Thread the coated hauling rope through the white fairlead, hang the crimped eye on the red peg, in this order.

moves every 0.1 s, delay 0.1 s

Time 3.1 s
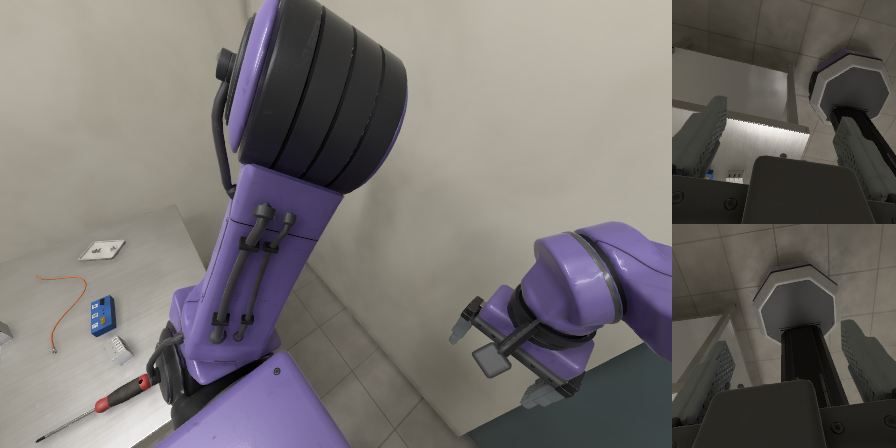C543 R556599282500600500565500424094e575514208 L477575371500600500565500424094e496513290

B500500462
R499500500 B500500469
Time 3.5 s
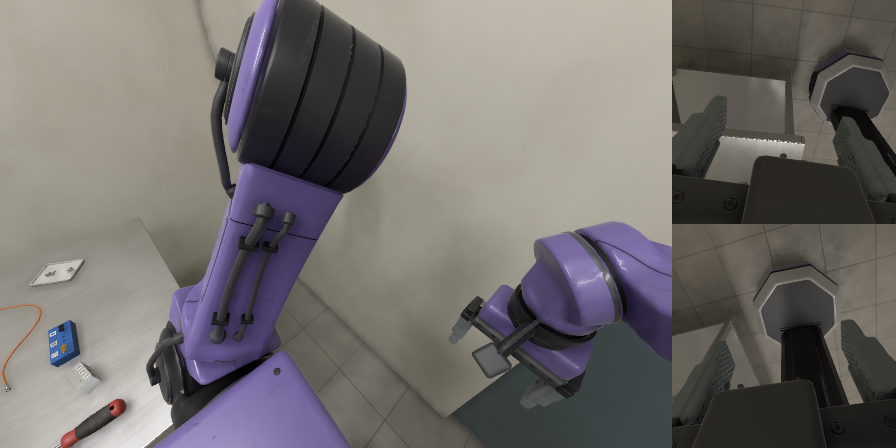C543 R556599282500600500564500424094e575514207 L477575371500600500565500424094e497512290

R499500501 L498500500 B500500492
B497500498
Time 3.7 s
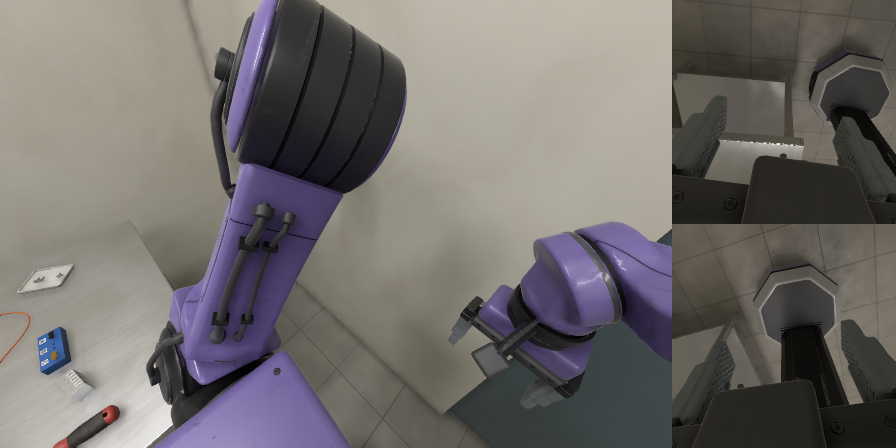C543 R556599282500600500565500424094e574514206 L477575371500600500565500424094e497512290

B487500500
B474500500
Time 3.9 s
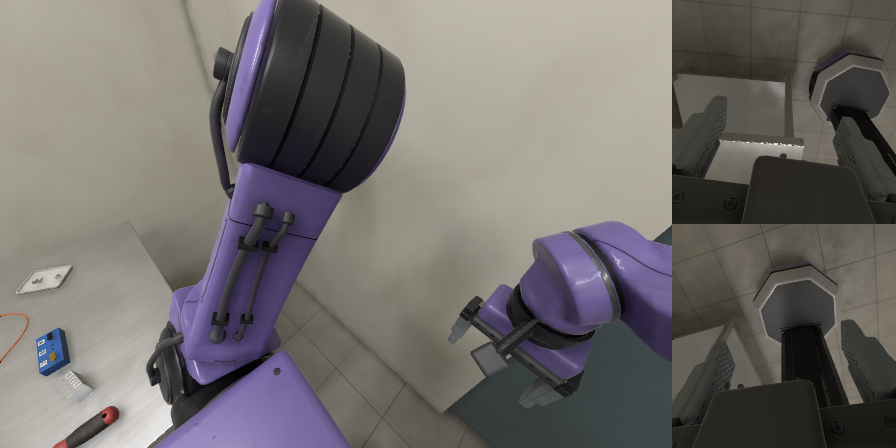C543 R556599282500600500565500424094e574514205 L476575371500600499565500424094e496512289

L497498496 B461500500
B450500500
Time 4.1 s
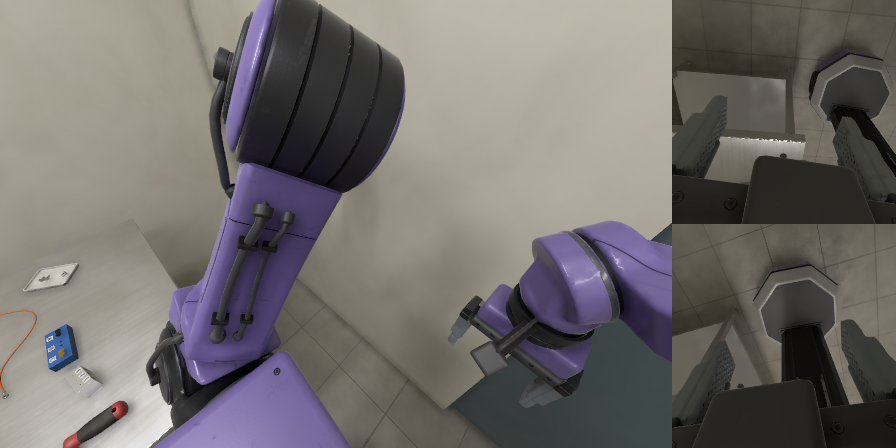C543 R556599282500600499565500424094e575514206 L476575371499600499565500424094e497512290

B442500500
B438500500
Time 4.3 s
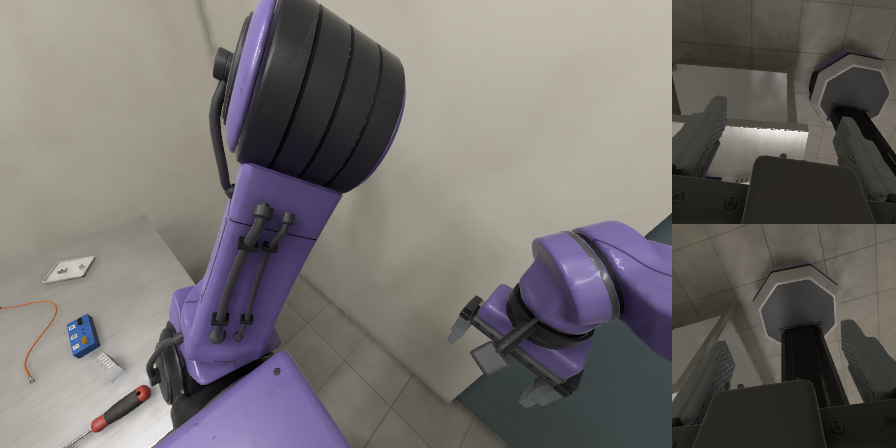C543 R556599282500600500565500424094e577514208 L476575371500600500565500424094e499512292

B437500500
B440500500
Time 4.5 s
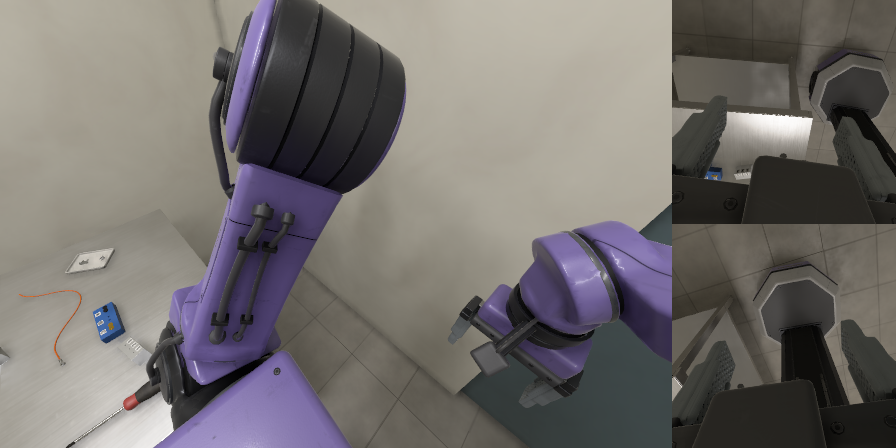C543 R556599283500600500565500424094e577514209 L477575371500600500565500424094e500512292

B446500500
B455500500
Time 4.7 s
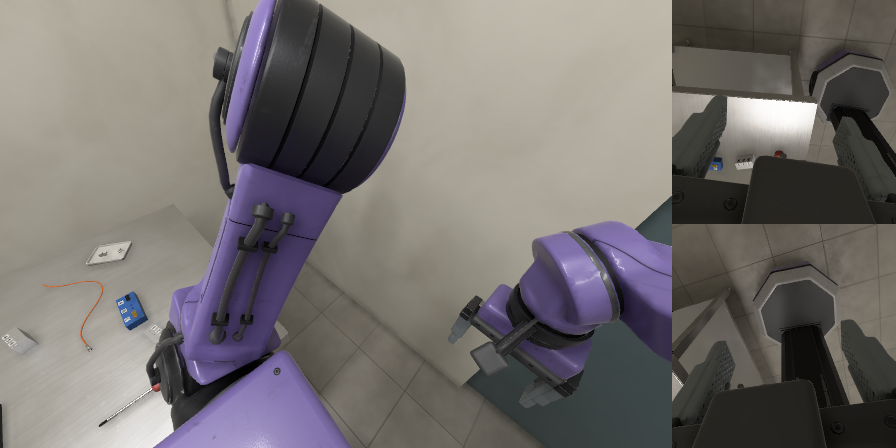C543 R556599283500600500565500424094e577514208 L477575371500600500565500424094e500512292

B467500500
B480500500
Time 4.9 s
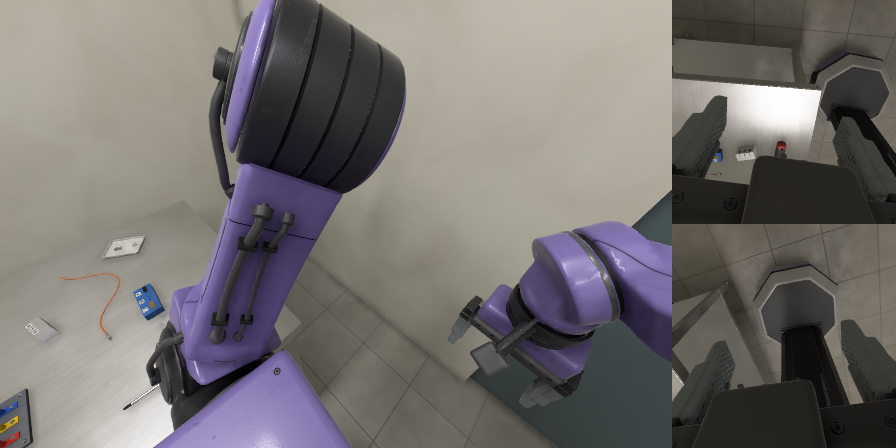C542 R556599283501600500564500424094e577514208 L477574371500600500565500424094e499512292

B493500501
B500500507
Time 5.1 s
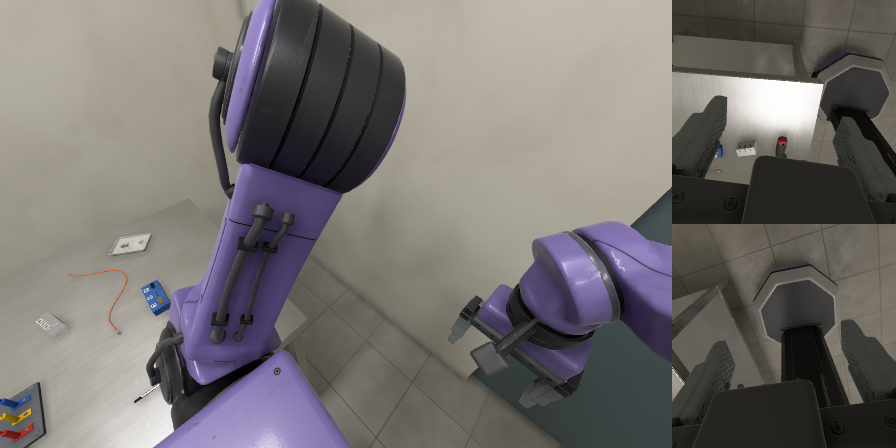C542 R556599283501600500564500424094e576514207 L477574371500600500565500424094e498512291

B501500517
B500500528
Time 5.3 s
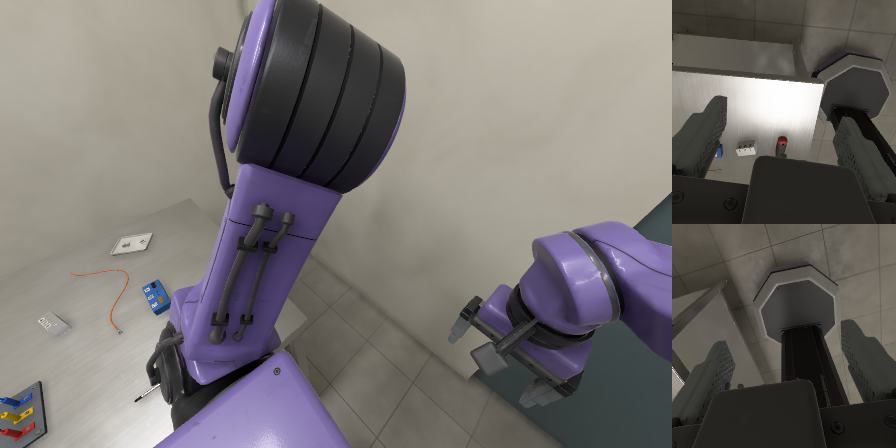C543 R556599282500600500565500424094e574514206 L476575371500600500565500424094e496512290

L496499499 B500500537
L495499499 B500500546
